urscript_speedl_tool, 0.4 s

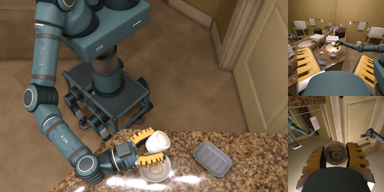R 47 680 304, 94 -18 30, -31 -1 95, 49. L 309 421 738, -55 7 -83, -83 11 55, 87. Camera 890, 1 82 57, 100 -2 0

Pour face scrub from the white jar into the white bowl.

speedl(in_tool([-0.373, 0.002, 0.061, 0.00, 0.00, 0.00]), a=5) # right
rq_move(139) # right
speedl(in_tool([0.000, 0.000, -0.001, 0.00, 0.00, 0.00]), a=5) # left
rq_move(1) # left
